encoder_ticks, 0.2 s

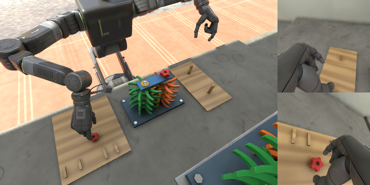R joints 110 50 -102 95 -121 74 -102, 614 -300 65, 0 0 -100, 89 -46 0, 35, tips 15 13 124, 15 82 125, 6 44 74, -10 40 66, -22 39 59. L joints 136 84 -100 121 77 -74 84, 486 351 234, 29 -41 -87, -81 -58 0, 33, tips 15 -14 124, 15 -80 125, 7 -43 74, -10 -40 66, -21 -39 60. Torso joints 175. Base. Camera 905 -223 626, -54 26 -80, 46 89 -1
3294,2618,882,3132,675,2892,892,35,15,13,124,15,82,125,6,44,74,-10,40,66,-22,39,59,3598,3001,913,3423,2929,1201,3007,33,15,-14,124,15,-80,125,7,-43,74,-10,-40,66,-21,-39,60,175,0,0,2048

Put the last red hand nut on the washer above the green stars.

3283,2627,878,3121,666,2873,882,35,14,13,124,15,82,125,6,44,74,-10,40,66,-21,39,60,3598,3001,913,3423,2929,1201,3007,33,15,-14,124,15,-80,125,7,-43,74,-10,-40,66,-21,-39,60,175,0,0,2048
